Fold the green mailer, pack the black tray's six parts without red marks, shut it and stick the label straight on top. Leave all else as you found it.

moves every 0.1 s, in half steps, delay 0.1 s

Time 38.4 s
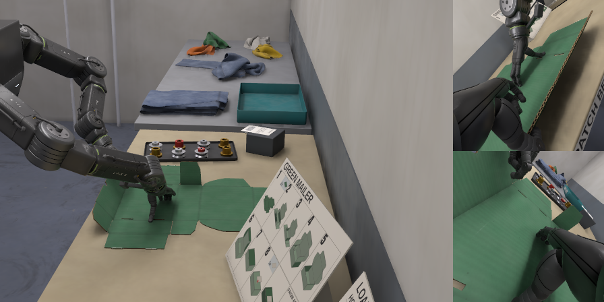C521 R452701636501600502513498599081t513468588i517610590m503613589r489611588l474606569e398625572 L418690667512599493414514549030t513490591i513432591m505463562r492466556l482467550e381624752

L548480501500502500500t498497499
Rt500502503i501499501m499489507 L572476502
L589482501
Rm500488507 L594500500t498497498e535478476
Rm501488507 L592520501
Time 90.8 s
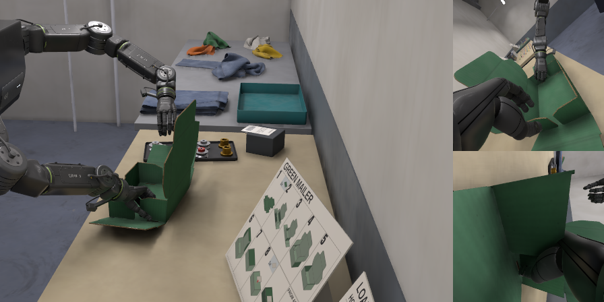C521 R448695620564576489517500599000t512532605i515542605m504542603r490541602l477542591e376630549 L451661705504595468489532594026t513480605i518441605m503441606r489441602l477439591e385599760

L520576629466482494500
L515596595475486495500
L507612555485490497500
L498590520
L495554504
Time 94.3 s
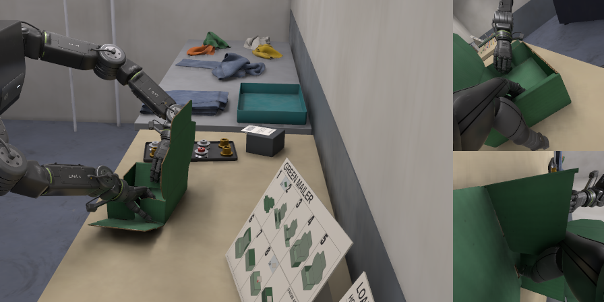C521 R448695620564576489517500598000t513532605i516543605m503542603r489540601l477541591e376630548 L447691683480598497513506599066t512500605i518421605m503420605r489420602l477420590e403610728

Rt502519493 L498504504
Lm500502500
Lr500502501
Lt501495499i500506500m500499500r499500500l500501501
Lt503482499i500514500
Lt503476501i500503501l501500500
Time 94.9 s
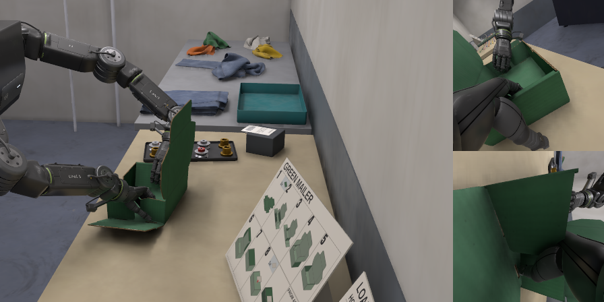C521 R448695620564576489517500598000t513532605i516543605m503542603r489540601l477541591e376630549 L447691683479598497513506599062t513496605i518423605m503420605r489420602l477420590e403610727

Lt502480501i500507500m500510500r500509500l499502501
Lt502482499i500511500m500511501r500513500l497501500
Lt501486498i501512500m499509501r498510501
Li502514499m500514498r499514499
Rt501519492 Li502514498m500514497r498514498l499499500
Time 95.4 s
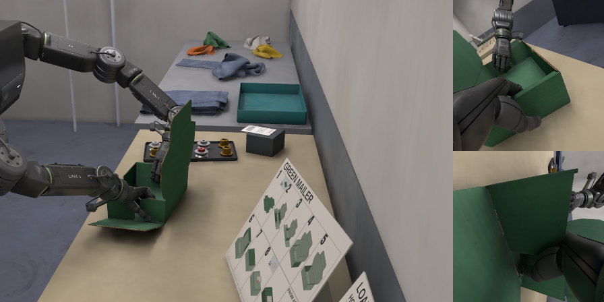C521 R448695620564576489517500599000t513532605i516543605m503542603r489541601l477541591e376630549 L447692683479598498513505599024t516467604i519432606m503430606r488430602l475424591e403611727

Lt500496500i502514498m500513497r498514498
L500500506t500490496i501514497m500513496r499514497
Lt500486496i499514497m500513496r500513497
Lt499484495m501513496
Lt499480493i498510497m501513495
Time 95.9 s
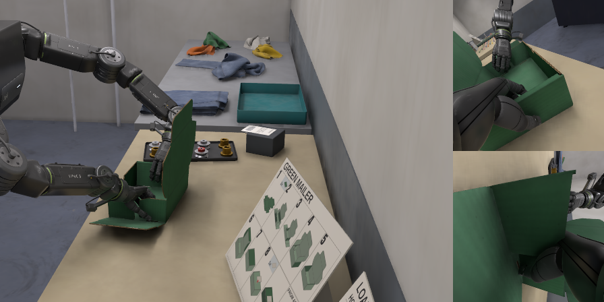C521 R448695620564576489517500599000t512532605i516542605m503543603r489542602l476542592e376630549 L446691683479598498513505599017t515471605i522442605m502440604r485440601l473423591e403611727

Lt498479492m502512494
hold
Ri501492497
L498498501500500500500
hold
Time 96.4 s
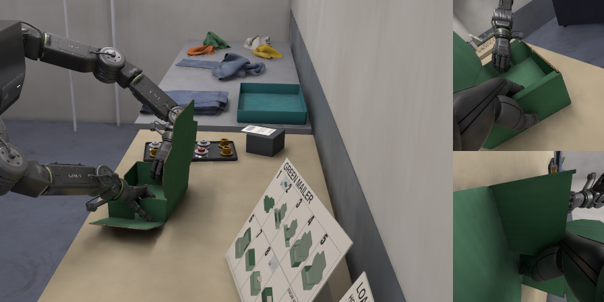C521 R448695620564576489517500599000t512532605i517543605m503543603r489542602l476542592e376630549 L447692684479598498513505599008t514466604i521446603m505445601r486444600l473423591e403611727

L499498498t496497499m500508498r501504499l502500500
Lt496496498i497511497m499511496r504509499l501501500
Lt495493496i497511496r504509498l499513503
Lt495490496i497509497l499513503
Lt496486494r501504499l500513502
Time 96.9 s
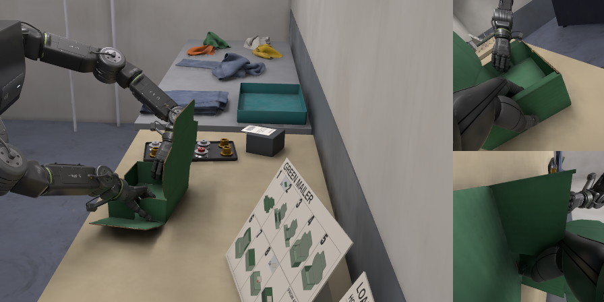C521 R448695620565576489517500599000t512532605i518543605m503543603r489542602l476542592e376630548 L447692683479598498513505599005t512469604i519452602m503451601r489450600l472430593e403611726

Lt498481492r501504499l502512501
Lt499477491l503512500
Lt500474489l504512499
Ll505511498
Ll505511497
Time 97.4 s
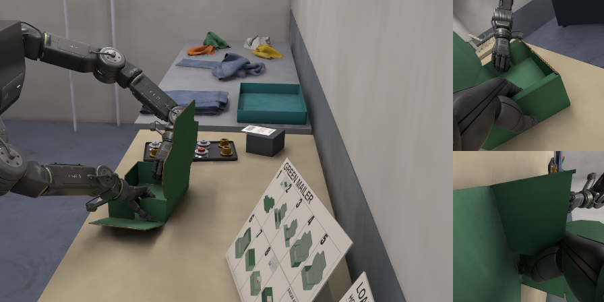C521 R448695620565576489517500598000t512532605i518543605m503543603r489542602l476542592e376630548 L447692683479598498514505599004t510467605i518451603m503450601r489449600l476449594e403611726

hold
Lt497495498
Lt498491496l505511497
Lt499487494
Rt502519492i499493497r502495497l501498499 Lt501481492m500507497l504510497
Lt503476489r501504499
L497502503t504472487m501507497
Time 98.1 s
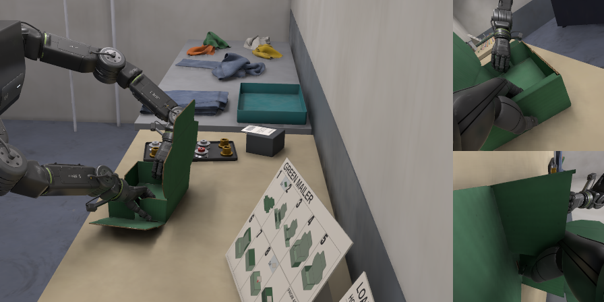C521 R448695620565576489517500599000t512532605i517543605m503543603r490542601l476541592e376630549 L447692683479598498514505599005t511469604i518452602m502452600r490451600l477452594e403611726

Rr500497498 L490510495499496498500
L484518487500494500500
L484526487500494500500
L487530490t500490498
L491532492t501485496
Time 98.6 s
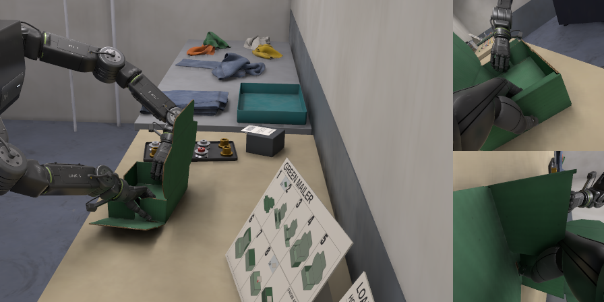C521 R448695620564576489517500599000t512532605i517543605m503543603r490542601l476541591e376630549 L445693682480598498513505599005t511471605i518454601m504454599r490453600l478453593e403611727

L493530495t503479494
Lt504473491i499504499m500505498r501503499l502507497
Lt505470488i499505498m500506498r501504499l503508497
Lt505468485i499506497m500506497r501505499
hold
hold
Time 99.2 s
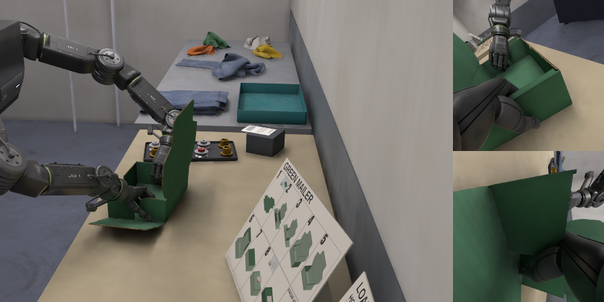C521 R448695620564576489517500599000t512532605i517543605m503543603r489542601l476541591e376630549 L446694681481598498513505599004t511474606i516457600m503456599r492456600l480456592e403612726

R500500500500500500500 Lt501485496
Lt503477492
Lt503473491
Lt503472490
Lt504470489
R501500502500500500500 Lt504468487
Ri500492496m501494497l501498499
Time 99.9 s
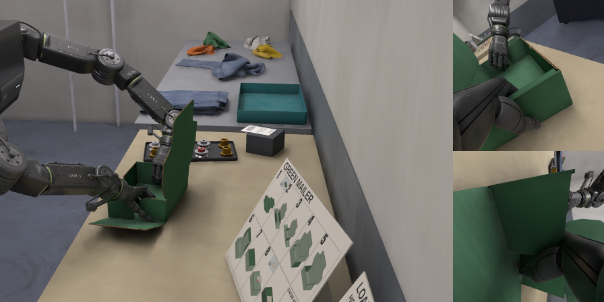C521 R448695620564576489517500599000t512532605i517543605m503543603r489542601l476541591e377630549 L446695681481598498513504599005t512475606i516458600m503457598r492457599l480457592e403612726

hold
hold
R500504500500500497500t501513495i499495498m500496498r501498499 L493506501t500492498i500503498m500503498r500502499l501504499
R500506500502498496500t500503499i499499500m500499500r500499500l500499500 L493492501t500498500i500501500m500501500r500501500l500501500
R500506500502496496500t500499500i500501500m500501500r500501500l500501500 L493482501t500501500i500499500m500499500r500499500l500499500
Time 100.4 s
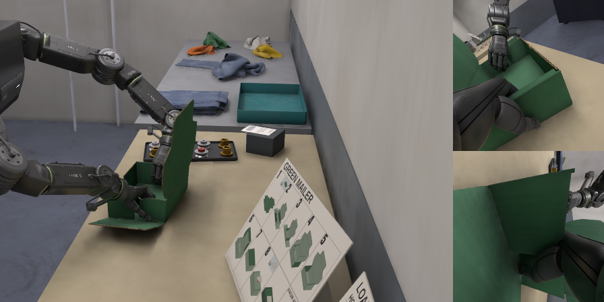C521 R448695620564576489517500599000t513531605i518543605m503542603r490542601l477541591e376630549 L445694681481598498513504599006t511476606i516458600m503457598r492457599l480457593e403612726

R499498498t500499500i500502500m500502500r500502500l500502500 L494468502t501500500i500498500m500498500r500498500l500498500
R500460497510506502500t500499500i500503500m500503500r500503500l499502500 L496438501t501501499i500498500m500498500r500498500l501498500
R500416497519514510500t500499499i500504500m500503500r500503500l499503500 L497408500498498501500t501501499i500498500m500498500r500497500l501498500
R499384498526522515500t500494499i500508500m500508501r499509500l499510500 L497390490499498498500t501507499i500491503m500491503r500493501l501494500
R490382495530524520500t500490500i500513501m500513502r500514501l500517500 L495392475500496494500t501512498i500481504m500487504r500484502l499480499
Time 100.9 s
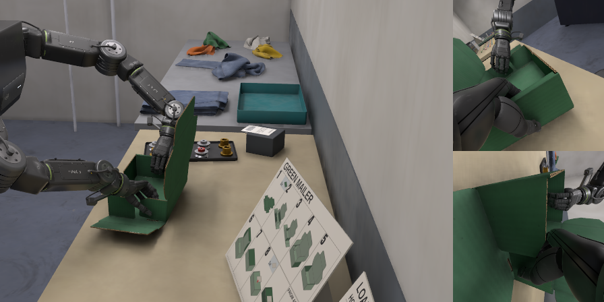C521 R449685620561579492522492597007t513528604i518548605m503547603r490547601l476546591e376625545 L445682681480598498511505599014t512480605i516453601m503452599r492452600l481453593e403602734

R477408488528526524500t500485500i500517501m500515502r500517501l500519501 L498422442501494486500t501514499i501475505m500483505r499479502l498479500
R466438479525526526500t500486500i500515500m500516501l501516501 L501458411502492477500t501514500i501477503m500481504r499479501l498480499
R457466474523526530500t500491500r500510500l501509500 L504484387504490471500t500515500i501480501m500479503r499484501l498482497
R452480467521526532500r500506500l501506499 L504494384504490471500t500515499i501479497m500480501r499480500l498483495
R449488467520526533500i500502500r500504500 L502498415502492477500t500516497i501480494m500479498r499480499l499485493
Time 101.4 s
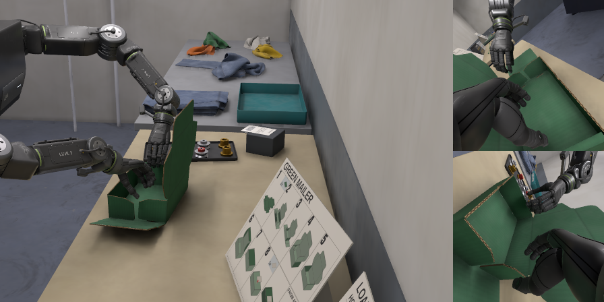C521 R442673616544590498542482589043t513511605i518567605m503567605r489566602l477568592e371618537 L446672664494600500506501600070t512502605i517417605m503422606r490422603l477420590e405591730

R446490467518526534500 L498498452t500517494i501484492m500478493r500485497l500488493
R445490468518526534500 Li501489494m500486495r500489496l500491494
R445492468520526533500 Li500495497r500493496
R441494461523528530500 Lt500502499i500500501m500499500
R436500452526528525500 Li500503502
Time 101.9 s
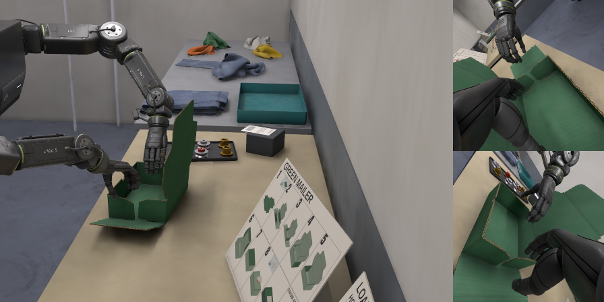C521 R430671609522597505562482576044t513511605i518568605m503568605r489568602l477570591e363612531 L447672658500600500504500600081t512518599i518400598m503402600r490403598l478410584e407590727

R430510439529526510500 Ll499497498
R428518433529524494500
R433522439525518487500 Ll499497498
R443520454520512486500 Ll499497498
R452520465517508486500e441494492 Ll499497498
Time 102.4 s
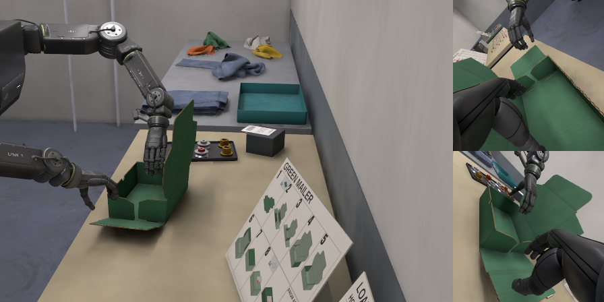C521 R418674597525595520573468560044t513511605i518568605m503568605r489568602l477570591e347604525 L447672658500600500504500600081t513518599i518403600m503402601r490402597l477407582e407590727

R459518469514506486500
R465516474509504489500
R476510481
R488504489500502497500
hold
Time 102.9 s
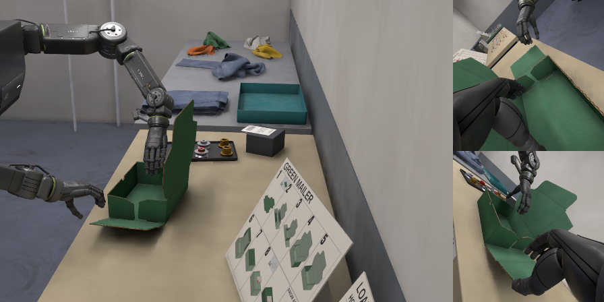C521 R412677592532591525572459556044t513511605i518568605m503568605r489568602l477570591e337606525 L447672658500600500504500600081t513518599i518403600m503402601r490402597l476405581e407590727

hold
hold
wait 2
R494498500 L497498503
R493496498 L495498504
hold
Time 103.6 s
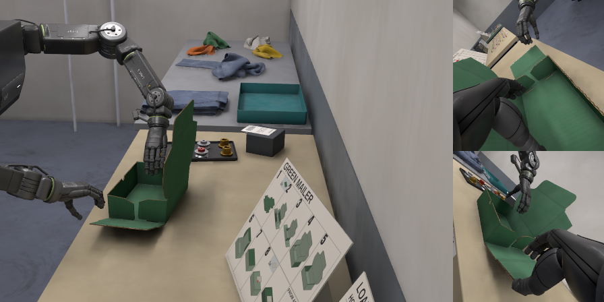C521 R412677592532591525572459556044t513511605i518568605m503568605r489568602l477570591e336605524 L447672658500600500504500600081t513518599i518403600m503402601r490402597l476405581e407590727

hold
R496498501
hold
hold
hold
Re493506501
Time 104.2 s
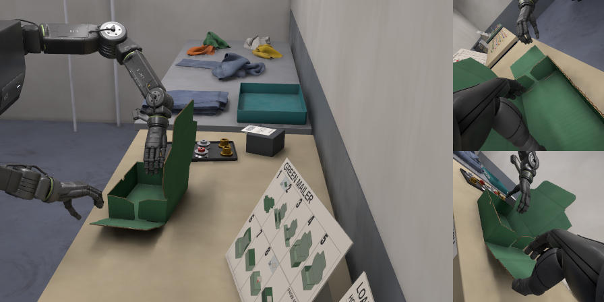C521 R412676592532591525572459556044t513511605i518568605m503568605r489568602l477570591e336605524 L446672658500600500504500600081t513518599i518403600m503402601r490402597l476405581e406590728

Re488514505
Re482520507
Re481522508
Re481522508
hold
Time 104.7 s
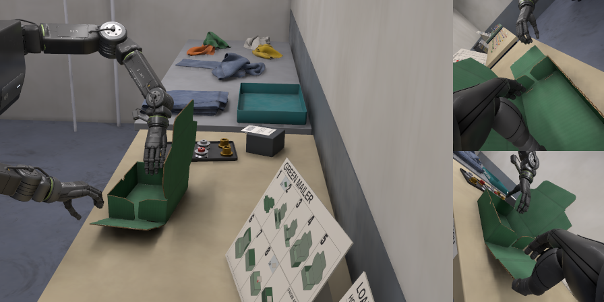C521 R412676591532591525573460556044t513511605i518568605m503568605r489568602l477570591e332609525 L446672658500600500504500600081t513518599i518403600m503402601r490402597l476405581e406590728

Re482518507
hold
R498498501e481520508
Re482522510
hold
